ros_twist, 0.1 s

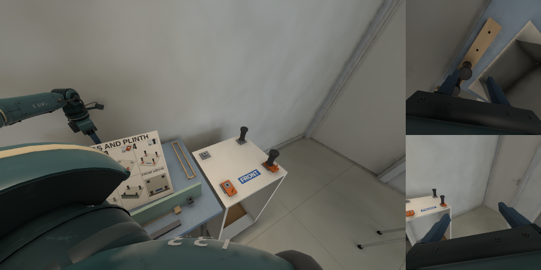R 245 -426 1066, 96 24 -12, 26 -89 38, 110. L 226 712 923, 2 -1 -100, -14 -99 0, 62. Base. Head 33 39. Camera 101 47 1333, 65 42 -63, 54 -84 0

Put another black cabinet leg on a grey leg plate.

right_twist: {linear: {x: 0.000, y: 0.000, z: 0.000}, angular: {x: 0.00, y: 0.00, z: 0.00}}
right_gripper: {position: 0.110}
left_twist: {linear: {x: -0.089, y: 0.061, z: -0.021}, angular: {x: 0.02, y: 0.02, z: 0.46}}
left_gripper: {position: 0.062}
cmd_vel: {linear: {x: 0.000, y: 0.000}, angular: {z: 0.00}}
head: {pan: 0.00, tilt: 0.00}
